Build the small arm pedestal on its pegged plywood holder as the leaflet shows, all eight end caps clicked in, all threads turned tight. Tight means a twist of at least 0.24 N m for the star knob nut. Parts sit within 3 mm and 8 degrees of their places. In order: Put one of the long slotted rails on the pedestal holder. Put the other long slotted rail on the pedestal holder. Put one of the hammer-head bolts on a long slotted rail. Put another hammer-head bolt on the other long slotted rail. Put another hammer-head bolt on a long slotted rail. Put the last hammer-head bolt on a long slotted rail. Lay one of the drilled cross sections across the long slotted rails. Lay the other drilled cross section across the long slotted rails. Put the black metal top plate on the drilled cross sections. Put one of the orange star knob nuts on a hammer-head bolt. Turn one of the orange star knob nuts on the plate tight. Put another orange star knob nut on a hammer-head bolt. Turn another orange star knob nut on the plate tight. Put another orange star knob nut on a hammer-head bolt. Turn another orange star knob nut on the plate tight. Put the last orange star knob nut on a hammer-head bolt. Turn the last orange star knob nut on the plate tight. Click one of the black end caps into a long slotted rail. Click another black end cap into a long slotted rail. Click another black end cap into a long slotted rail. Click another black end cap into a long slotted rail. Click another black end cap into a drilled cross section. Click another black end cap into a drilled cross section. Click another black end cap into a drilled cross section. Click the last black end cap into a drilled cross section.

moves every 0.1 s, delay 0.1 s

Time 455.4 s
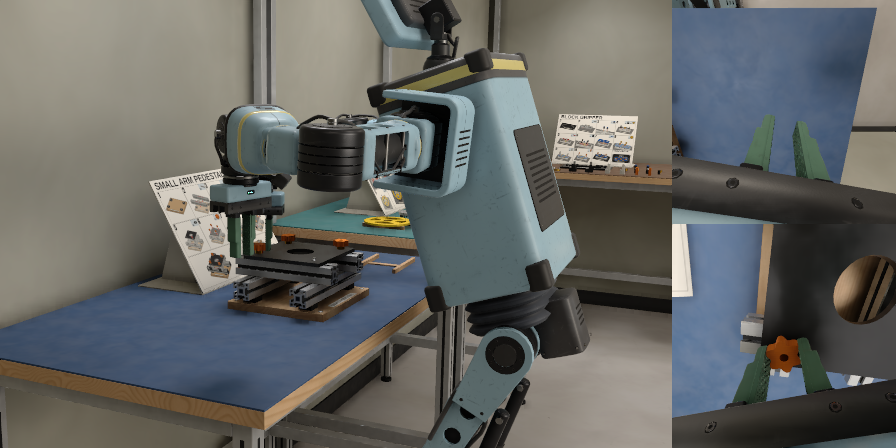C510 R458597720500600499600500490030e511536778 L459579624500600500438500421022e499527558

R500500500500500500500
R500500500500500500516
hold
hold
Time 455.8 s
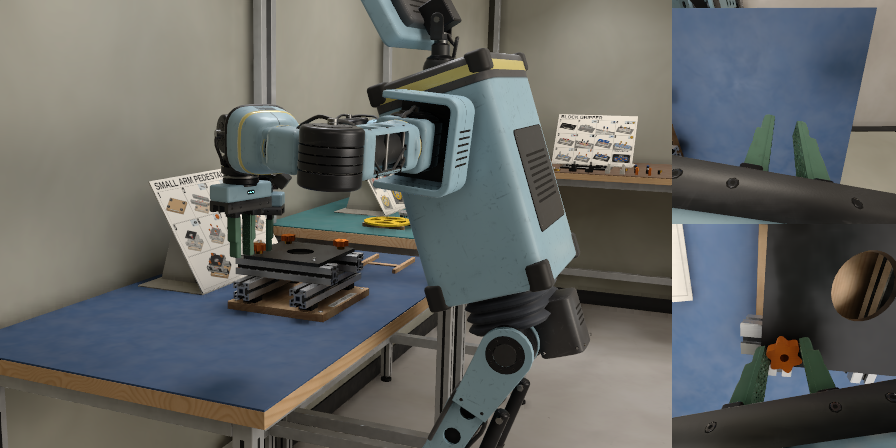C510 R458597720500600499600500490046e511536778 L459579624500600500438500421022e499527558

hold
R500500500500496500500
R500500500500476500500
R500500500500455500500
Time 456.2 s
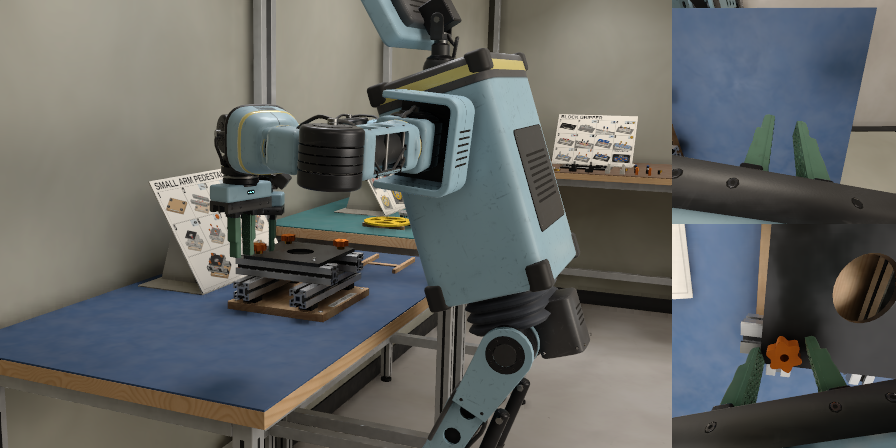C510 R458597720500600499600500505046e511536778 L459579624500600500438500421022e499527558

R500500500500444500500
R500500500500442500500
R500500500500443500500
R500500500500443500500
